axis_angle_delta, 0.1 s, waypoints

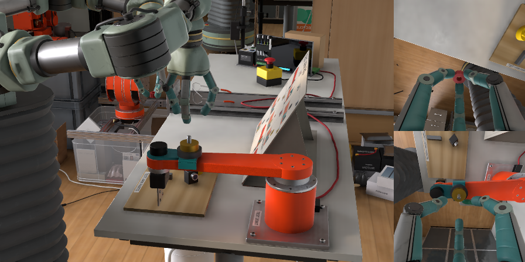R 387 -399 272, 0 0 -100, 24 -97 0, 54, tips 0 -35 147, 30 17 146, -31 17 146. L 580 20 169, 0 0 -100, 0 -100 0, 21, tips 0 18 146, 16 -9 146, -16 -9 147. Base. Camera -361 -1359 723, 58 72 -38, 78 -63 -1

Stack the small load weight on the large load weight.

right position: 0.0 0.0 -0.1; gripper: 5.5; thumb: 0.0 0.0 0.0; index: 0.0 0.0 0.0; middle: 0.0 0.1 0.1
left position: 0.0 0.0 0.0; rotation: -0.62 -0.79 0.07 0.1; gripper: 0.6; thumb: 0.0 -0.8 -0.3; index: -0.9 0.6 -0.4; middle: 1.0 0.5 -0.5
base: 0.4 0.6 -2.6
